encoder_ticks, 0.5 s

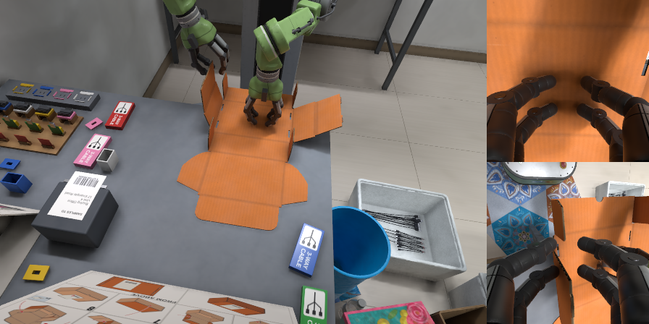R joints 5 -27 88 46 84 -148 -25, 448 -135 122, -8 38 -92, 3 92 38, 22, tips 19 -19 147, 18 19 147, -18 19 147, -18 -18 146. L joints -22 6 45 49 137 125 68, 523 20 18, 0 -1 -100, -1 100 -1, 26, tips 18 21 147, 18 -21 147, -18 -20 146, -18 18 146. Torso joints 706. Base. Camera 1183 46 634, -61 -7 -79, -16 99 3
2103,1742,3052,2575,3005,364,1759,22,19,-19,147,18,19,147,-18,19,147,-18,-18,146,1802,2114,2562,2610,3603,3465,2826,26,18,21,147,18,-21,147,-18,-20,146,-18,18,146,706,0,0,2048

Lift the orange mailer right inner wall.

2192,1773,3065,2525,3068,285,1740,23,19,-19,147,18,19,147,-18,19,147,-18,-16,146,1804,2110,2555,2603,3616,3441,2839,27,18,22,147,18,-21,148,-18,-20,146,-18,19,146,705,0,0,2048
